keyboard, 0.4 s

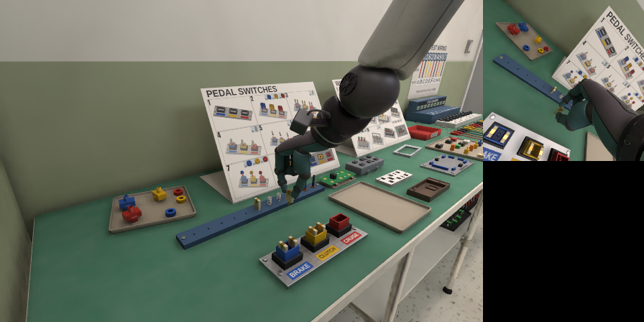R 97 241 463, -2 100 3, -58 -3 82, 4, tips 15 32 124, 16 59 126, 6 44 64, -10 41 57, -22 41 52. Base. Camera 330, 0 36 93, 100 0 0

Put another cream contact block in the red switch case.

> d63 f4 s22 x4 thumb 1 1 0 middle 0 1 -1 ring 0 1 -1
